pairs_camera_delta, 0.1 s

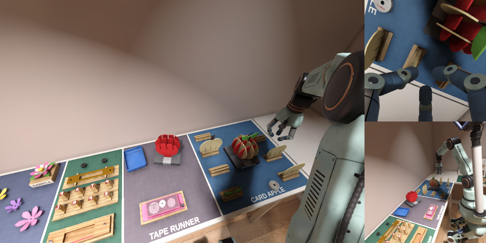R 432 62 661, 0 73 68, -24 -66 71, 22, tips 0 -19 146, 16 10 146, -16 10 146. Base. Camera 689, 0 -74 -68

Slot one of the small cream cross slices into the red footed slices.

position x=+34 y=+6 z=+18 rotation rx=+0.0 ry=-0.8 rz=-1.4 grip=+1 thumb thumb_x=+0 thumb_y=+0 thumb_z=+0 index index_x=+0 index_y=+0 index_z=+0 middle middle_x=+0 middle_y=+0 middle_z=+0
